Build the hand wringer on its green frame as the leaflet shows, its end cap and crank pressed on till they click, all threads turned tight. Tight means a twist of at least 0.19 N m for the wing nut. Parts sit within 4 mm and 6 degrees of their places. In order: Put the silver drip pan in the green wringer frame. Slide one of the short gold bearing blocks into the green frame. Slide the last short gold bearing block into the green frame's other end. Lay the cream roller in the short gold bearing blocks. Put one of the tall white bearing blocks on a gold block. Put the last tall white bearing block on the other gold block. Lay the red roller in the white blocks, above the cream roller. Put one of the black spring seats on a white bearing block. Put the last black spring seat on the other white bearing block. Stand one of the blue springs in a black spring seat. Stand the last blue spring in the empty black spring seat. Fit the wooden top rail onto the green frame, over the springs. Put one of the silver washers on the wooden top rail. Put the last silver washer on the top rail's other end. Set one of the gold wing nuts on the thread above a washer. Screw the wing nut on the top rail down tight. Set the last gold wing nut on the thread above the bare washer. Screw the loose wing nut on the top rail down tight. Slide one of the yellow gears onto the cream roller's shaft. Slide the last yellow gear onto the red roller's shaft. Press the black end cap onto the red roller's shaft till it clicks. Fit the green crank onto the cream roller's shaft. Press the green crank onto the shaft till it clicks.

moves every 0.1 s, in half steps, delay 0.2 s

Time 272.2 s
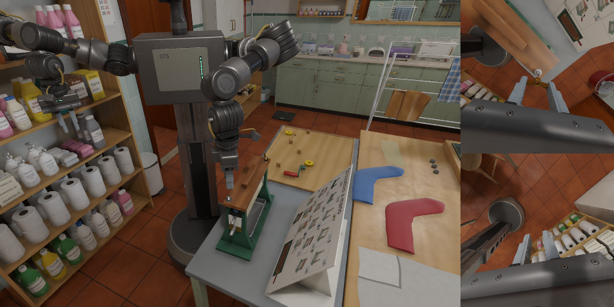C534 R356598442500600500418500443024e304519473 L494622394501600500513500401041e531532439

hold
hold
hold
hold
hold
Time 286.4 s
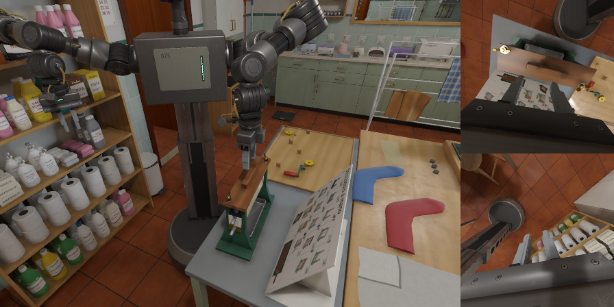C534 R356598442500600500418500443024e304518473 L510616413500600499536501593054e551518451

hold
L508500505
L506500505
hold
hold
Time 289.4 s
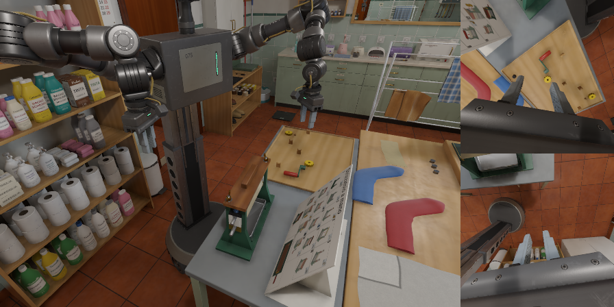C534 R443598408500600500476500403024e384518397 L578616489500600500465500594054e583518544

B500500590
B500500592
L500500502 B500500591
B500500590
B500500592
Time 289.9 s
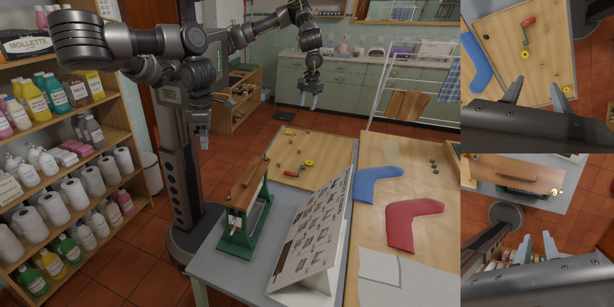C534 R484598414500600500508500400024e432518385 L587616534500600500438500578054e574518588

B500500592
B500500589
B500500587
B500500586
B500500583
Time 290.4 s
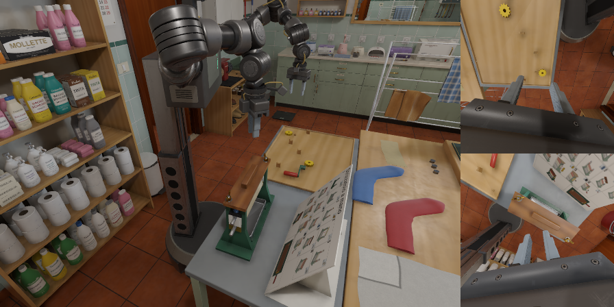C534 R522598434500600500540500408024e482518389 L581616580500600500416500554054e552518627

B500500582
B500500579
B500500576
B500500572
B500500567
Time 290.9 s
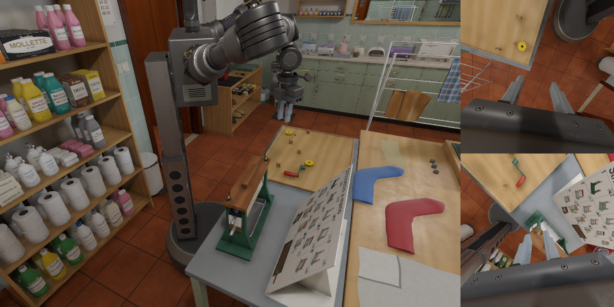C534 R549598460500600500564500423024e523518406 L564616617500600500404500528054e522518654

B500500562
B500500559
B500500554
L500500498 B500500550
B500500544
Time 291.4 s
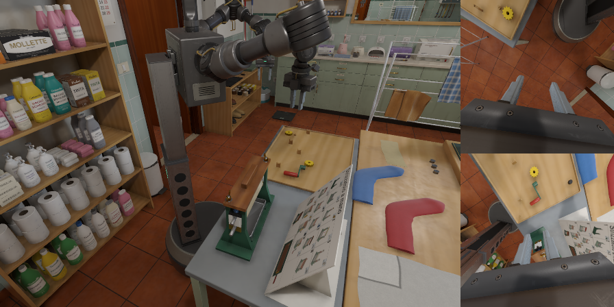C534 R563598485500600500579500439024e550518427 L543616641500600500400500506054e495518668

R498500498 B500500540
L500498498 B500500534
B500500529
B500500523
R500500498 B500500517
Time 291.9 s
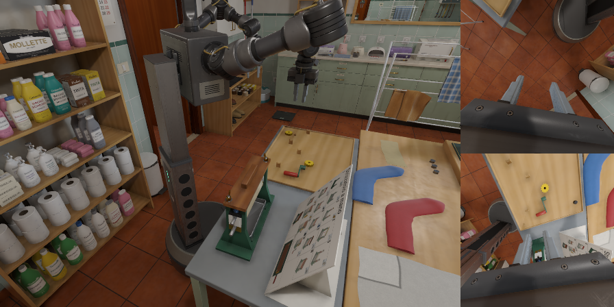C534 R570598502500600500587500451024e564518442 L529616654500600500400500492054e477518674

R500500496 L502500498 B500500512
hold
hold
hold
hold
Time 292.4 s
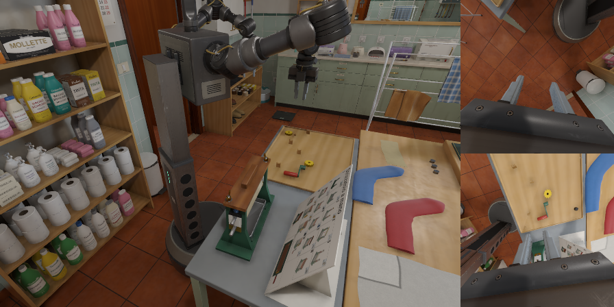C534 R571598506500600500589500454024e568519446 L525616657500600500401500489054e472518675

hold
hold
R511520527501506494538 L475486505500496500500
R524540555503514488500 L447470510500494500500
R534564588506522481500 L411458520500488500500
R538576611509528475500 L388458530500486500500
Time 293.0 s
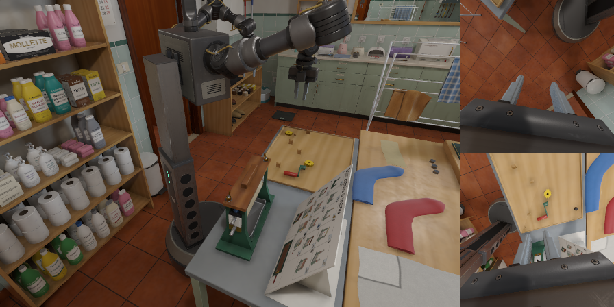C534 R572600508502600500588498452024e571518451 L522615657500600501401500487054e468516677

R534588627511532471500e563516656 L373458540500482500500
R530592630513532471500e555528671 L368460546498482500500
R520594627515532472500e542542680 L365464539498482502500
R510600624517534470500e531560689 L360466531500482502500
R501602619521534470500e510574694 L367468519500484502500
